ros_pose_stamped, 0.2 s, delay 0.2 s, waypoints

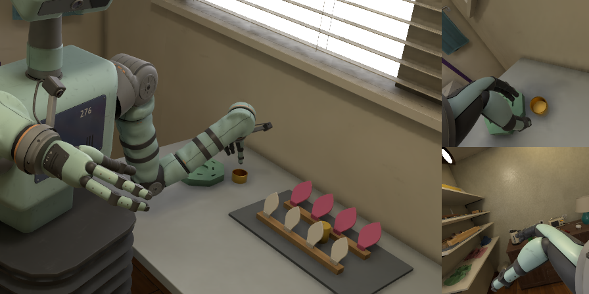R 443 -253 534, 67 64 -38, 73 -66 17, 81, tips 13 -10 103, 18 89 104, 3 90 105. L 125 632 99, 13 21 -97, 85 -53 0, 46, tips 12 -11 104, 17 -69 106, 3 -69 105. Base. Camera 852 -786 937, -43 78 -46, 85 52 9
right_pose: {position: {x: 0.4427, y: -0.2532, z: 0.5336}, orientation: {x: -0.737, y: -0.382, z: -0.535, w: 0.160}}
right_gripper: {position: 0.0806}
right_thumb: {thumb_x: 0.0126, thumb_y: -0.0103, thumb_z: 0.1033}
right_index: {index_x: 0.0178, index_y: 0.0890, index_z: 0.1043}
right_middle: {middle_x: 0.0034, middle_y: 0.0896, middle_z: 0.1053}
left_pose: {position: {x: 0.1254, y: 0.6319, z: 0.0994}, orientation: {x: -0.869, y: -0.480, z: -0.108, w: 0.060}}
left_gripper: {position: 0.0456}
left_thumb: {thumb_x: 0.0122, thumb_y: -0.0106, thumb_z: 0.1043}
left_index: {index_x: 0.0173, index_y: -0.0686, index_z: 0.1056}
left_middle: {middle_x: 0.0033, middle_y: -0.0690, middle_z: 0.1052}
base: {forward: 0.0000, left: 0.0000, turn_left: 0.000}

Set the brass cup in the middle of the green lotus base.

right_pose: {position: {x: 0.4417, y: -0.2534, z: 0.5339}, orientation: {x: -0.737, y: -0.381, z: -0.535, w: 0.159}}
left_pose: {position: {x: 0.1179, y: 0.6418, z: 0.0999}, orientation: {x: -0.885, y: -0.428, z: -0.164, w: 0.078}}
left_gripper: {position: 0.0646}
left_thumb: {thumb_x: 0.0123, thumb_y: -0.0008, thumb_z: 0.1041}
left_index: {index_x: 0.0173, index_y: -0.0781, index_z: 0.1054}
left_middle: {middle_x: 0.0033, middle_y: -0.0782, middle_z: 0.1051}
base: {forward: 0.0000, left: 0.0000, turn_left: -0.001}
